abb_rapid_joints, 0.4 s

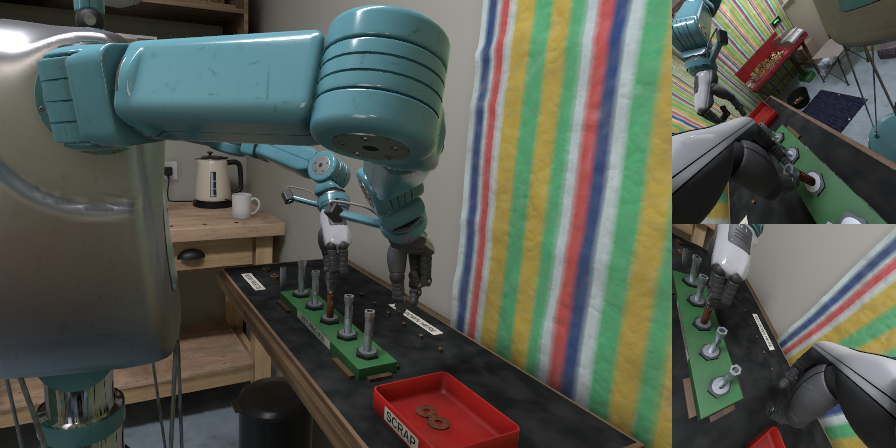R joints 102 58 -118 119 53 -41 50, 463 -201 146, 1 0 -100, 87 49 1, 13, tips 15 27 125, 15 67 126, 7 43 74. L joints 83 25 -97 89 107 -50 -47, 432 9 114, 0 1 -100, 17 98 1, 4, tips 15 -33 124, 16 -59 125, 6 -44 71. Torso joints 379. Base. Camera 37 -815 422, 43 88 -21, 90 -43 4
T_ROB_R: MoveAbsJ [102.1,57.5,-117.6,119.3,53.1,-41.1,50.2], vmax, fine, tool0;
T_ROB_R: g_MoveTo 13.3;
T_ROB_R: Set_thumb [15.1,26.9,124.5];
T_ROB_R: Set_index [14.8,66.9,125.7];
T_ROB_R: Set_middle [6.6,43.4,73.7];
T_ROB_L: MoveAbsJ [83.4,25.1,-97.0,88.8,106.6,-50.0,-46.6], vmax, fine, tool0;
T_ROB_L: g_MoveTo 3.9;
T_ROB_L: Set_thumb [14.8,-32.6,123.7];
T_ROB_L: Set_index [15.8,-59.1,125.0];
T_ROB_L: Set_middle [6.2,-44.1,70.7];
Set_torso [379.3];
Set_base [0.0,0.0,0.0];

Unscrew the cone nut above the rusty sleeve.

T_ROB_R: MoveAbsJ [102.0,57.5,-117.6,119.3,53.0,-41.1,50.3], vmax, fine, tool0;
T_ROB_R: g_MoveTo 13.6;
T_ROB_R: Set_thumb [15.3,27.0,124.5];
T_ROB_R: Set_index [14.6,66.7,125.6];
T_ROB_R: Set_middle [6.6,43.5,73.9];
T_ROB_L: MoveAbsJ [91.1,28.6,-108.9,104.6,71.8,-34.9,15.5], vmax, fine, tool0;
T_ROB_L: g_MoveTo 0.0;
T_ROB_L: Set_thumb [16.6,-41.9,120.9];
T_ROB_L: Set_index [17.8,-50.3,121.7];
T_ROB_L: Set_middle [6.3,-44.2,65.9];
Set_base [0.0,0.1,0.0];
